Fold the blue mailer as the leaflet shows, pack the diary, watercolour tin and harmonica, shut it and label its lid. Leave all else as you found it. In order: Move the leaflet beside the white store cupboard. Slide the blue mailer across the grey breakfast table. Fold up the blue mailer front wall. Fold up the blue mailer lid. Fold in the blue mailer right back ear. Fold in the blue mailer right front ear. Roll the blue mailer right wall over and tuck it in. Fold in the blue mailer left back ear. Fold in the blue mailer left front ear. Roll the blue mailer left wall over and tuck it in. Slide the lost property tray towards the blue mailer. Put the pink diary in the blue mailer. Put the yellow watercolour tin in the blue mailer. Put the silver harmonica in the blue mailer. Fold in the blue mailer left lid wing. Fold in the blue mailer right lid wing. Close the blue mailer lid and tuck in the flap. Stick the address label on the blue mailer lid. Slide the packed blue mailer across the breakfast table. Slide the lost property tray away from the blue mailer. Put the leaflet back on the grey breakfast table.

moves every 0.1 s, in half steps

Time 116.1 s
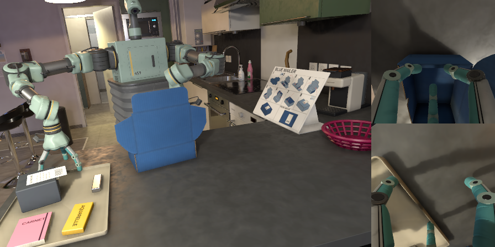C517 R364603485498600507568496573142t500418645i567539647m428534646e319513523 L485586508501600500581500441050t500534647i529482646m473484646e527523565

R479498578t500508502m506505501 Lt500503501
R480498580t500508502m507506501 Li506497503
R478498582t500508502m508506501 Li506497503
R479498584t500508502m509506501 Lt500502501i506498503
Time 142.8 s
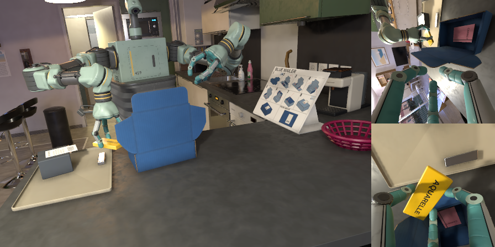C517 R420577481500600500541500591061t500452647i528518646m471517645e352516502 L503528495426558466526571565029t500523647i520489646m481489646e543525578

R575500568502422500500
R587502555500422500500
R593502546500424500500
R597502543500424500500
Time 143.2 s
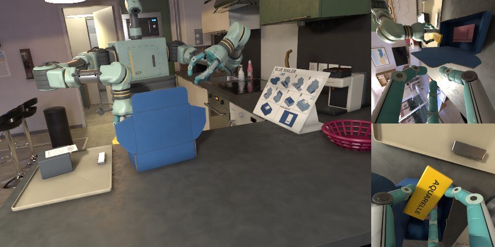C517 R436578490500600500494500600061t500452647i528518646m471517645e364516498 L503528495426558466526571565029t500523647i520489646m481489646e543525578

R597504543500424500500
R598508551500438498500
R602512556500462498500
R590530551500484498500
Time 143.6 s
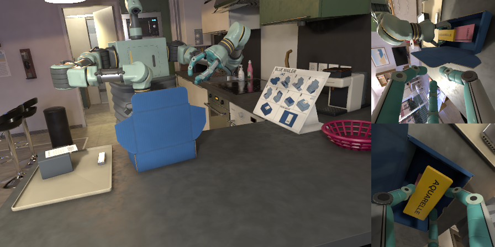C517 R454580499500600500461500592061t500452647i528518646m471517645e381516496 L503528495426558466526571565029t500523647i520489646m481489646e543525578

R568556531
R539576512
R516584501
R502574502
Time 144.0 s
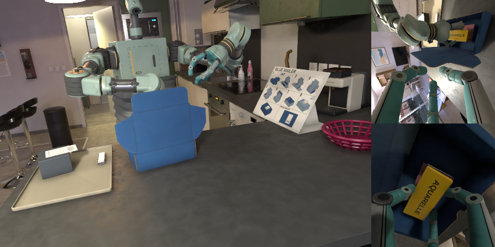C517 R461594501500600500460500592061t500452647i528518646m471517645e391524498 L504528495426558466526571565029t500523647i520489646m481489646e543525578

R496556501
R496532503500500500500
hold
hold
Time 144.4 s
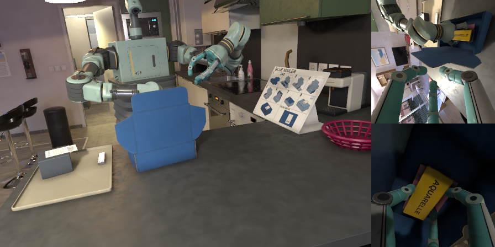C517 R461600501500600500460500592061t500452647i528518646m471517645e391529499 L503528496426558466526571565029t500523647i520489646m481489646e543525578

hold
hold
R498500502
hold
Rm500489498
L496496503
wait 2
L496498503
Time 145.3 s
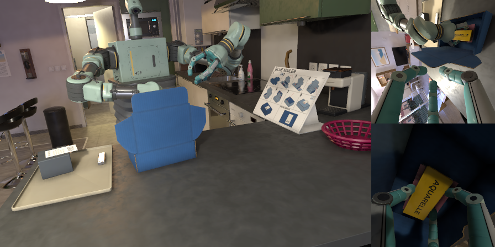C517 R461600501500600500460500592061t500452647i528518646m470517645e391529499 L503528495426558466526571565029t500523647i520489646m481489646e543525578

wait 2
Rt500515498i495493498m501492499
Rt500505500i499497500m500497500
Rt500499500i501500500m499500500
Rt500498500i503500500m498501500
Rt500497500i504501500m497501500
Rt500496500i504502500m496502500
